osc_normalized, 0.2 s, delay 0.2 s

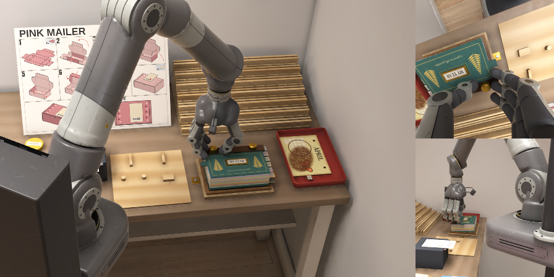R 545 -137 85, -1 0 -100, -21 98 0, 28, tips 0 -27 176, 30 21 179, 0 24 178, -30 25 178. Base. Camera -728 -589 1363, 69 25 -68, 40 -91 6

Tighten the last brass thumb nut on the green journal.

[-0.003, -0.006, -0.002, -0.004, 0.008, -0.230, 0.67, 0.000, 0.000, 0.000, 0.000, 0.000, 0.000, 0.000, 0.000, 0.000, 0.000, 0.000, 0.000, 0.000, 0.000, 0.000]
